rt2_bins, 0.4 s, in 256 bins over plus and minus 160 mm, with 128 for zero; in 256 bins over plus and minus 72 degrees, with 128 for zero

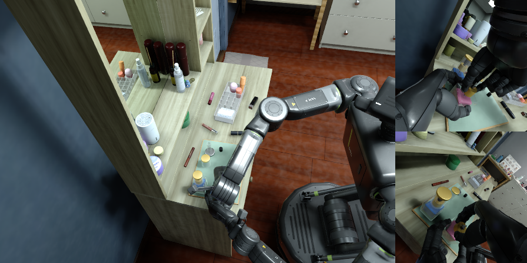R 554 23 89, 0 0 -100, 2 -100 0, 19, tips 14 30 124, 24 61 125, 7 66 126, -10 43 56, -22 42 51. L 550 28 55, -14 -93 -34, -99 15 0, 47, tips 15 -16 124, 24 -78 125, 6 -78 126, -10 -43 56, -22 -41 51. Base. Camera 534 505 1154, 8 -56 -82, -100 -2 -9

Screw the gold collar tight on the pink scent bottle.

0 128 128 128 128 128 128 195 121 107 135 130 137 131 129 142 134 128 128 128 128 128 128 128 128 128 128 128 128 170 128 128 128 128 128 128 128 128 128 128 128 128 128 128 128 128 128 128
